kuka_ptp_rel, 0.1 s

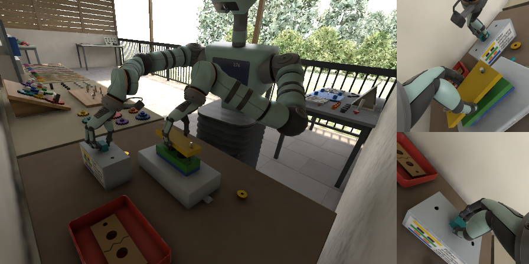R joints 89 33 -69 62 74 -78 83, 708 -98 878, 0 0 -100, 99 -11 0, 13, tips 13 26 104, 20 51 105, 5 51 105. L joints 68 36 -40 104 73 -115 88, 577 84 918, 3 5 -100, -99 16 -2, 50, tips 13 -8 104, 20 -70 105, 5 -70 106. Torso joints 186. Base. Camera 947 408 1185, -74 -50 -44, -59 81 7

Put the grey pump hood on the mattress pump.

R: PTP_REL {A1 0.00, A2 -0.04, A3 0.00, A4 -0.08, A5 0.00, A6 0.03, A7 -0.05}
R: GRIP(0.0)
L: GRIP(51.9)
L: SET_thumb({thumb_x 0.0, thumb_y 1.0, thumb_z 0.0})
